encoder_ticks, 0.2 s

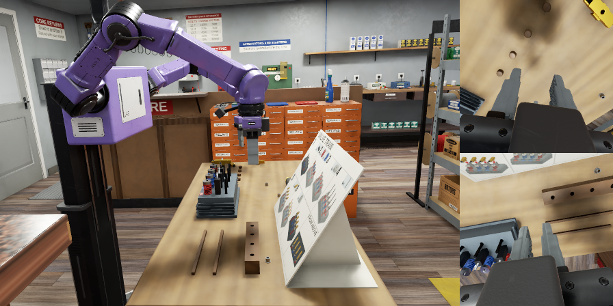R joints 132 21 23 83 -17 -70 36, 578 -243 229, 0 0 -100, 8 -100 0, 18. L joints 124 51 36 103 87 72 -41, 500 302 151, 0 0 -100, 85 53 0, 42. Torso joints 827. Base. Camera 663 -1134 474, -16 96 -25, 99 15 -5
3550,2286,2312,2989,1854,1251,2461,18,3459,2628,2462,3215,3037,2871,1585,42,827,0,0,2048

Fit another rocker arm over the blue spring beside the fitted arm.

3550,2286,2312,2989,1854,1250,2462,18,3419,2666,2443,3126,3040,2853,1798,42,827,0,0,2048
